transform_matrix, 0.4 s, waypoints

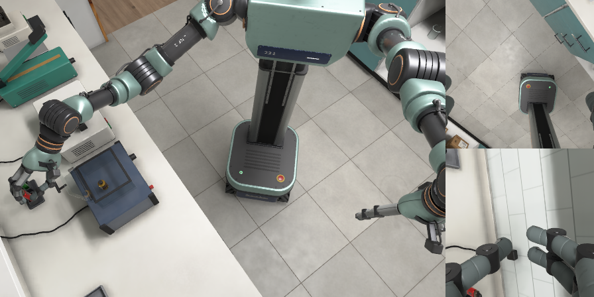R 708 -648 374, 73 -36 -58, 39 -48 79, 14, tips 0 -16 145, 12 15 147, -12 15 147. L 659 236 504, -1 0 -100, 0 -100 0, 126, tips 0 75 145, 12 -74 147, -12 -74 147. Camera 885 -102 1213, -42 -7 -90, -16 99 0
right matrix: 0.565 0.386 0.729 0.708 0.797 -0.483 -0.363 -0.648 0.212 0.786 -0.580 0.374; gripper: 0.014; thumb: 0.000 -0.016 0.145; index: 0.012 0.015 0.147; middle: -0.012 0.015 0.147
left matrix: 1.000 0.000 -0.005 0.659 0.000 -1.000 0.002 0.236 -0.005 -0.002 -1.000 0.504; gripper: 0.126; thumb: 0.000 0.075 0.145; index: 0.012 -0.074 0.147; middle: -0.012 -0.074 0.147

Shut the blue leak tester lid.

right matrix: 0.595 0.594 0.542 0.661 0.735 -0.675 -0.067 -0.656 0.326 0.438 -0.838 0.362
left matrix: 1.000 0.000 -0.004 0.659 0.000 -1.000 0.001 0.236 -0.004 -0.001 -1.000 0.504
